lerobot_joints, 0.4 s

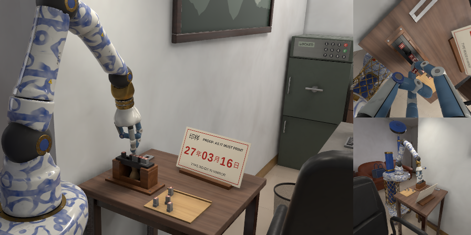R joints 0 15 -3 122 -1 31 74, 479 -25 149, 20 -3 -98, 24 -97 8, 24, tips 0 29 102, 14 8 149, -13 7 149. Torso joints 533. Base. Camera -551 -672 608, 87 41 -28, 43 -90 3
{"j1.pos": 0.3, "j2.pos": 15.0, "j3.pos": -2.7, "j4.pos": 122.4, "j5.pos": -1.1, "j6.pos": 30.9, "j7.pos": 73.9, "grip.pos": 17, "thumb_x.pos": 0.0, "thumb_y.pos": 28.9, "thumb_z.pos": 101.9, "index_x.pos": 13.8, "index_y.pos": 7.5, "index_z.pos": 149.2, "middle_x.pos": -13.1, "middle_y.pos": 7.2, "middle_z.pos": 149.3, "t1.pos": 532.5, "forward.pos": 0.0, "left.pos": 0.0, "turn_left.pos": 0.0}

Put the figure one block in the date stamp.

{"j1.pos": -4.8, "j2.pos": 19.5, "j3.pos": -3.4, "j4.pos": 115.8, "j5.pos": -1.1, "j6.pos": 36.3, "j7.pos": 97.9, "grip.pos": 6, "thumb_x.pos": 0.0, "thumb_y.pos": 28.8, "thumb_z.pos": 101.9, "index_x.pos": 10.5, "index_y.pos": 6.8, "index_z.pos": 148.0, "middle_x.pos": -9.4, "middle_y.pos": 6.3, "middle_z.pos": 147.8, "t1.pos": 532.0, "forward.pos": 0.0, "left.pos": 0.0, "turn_left.pos": 0.0}
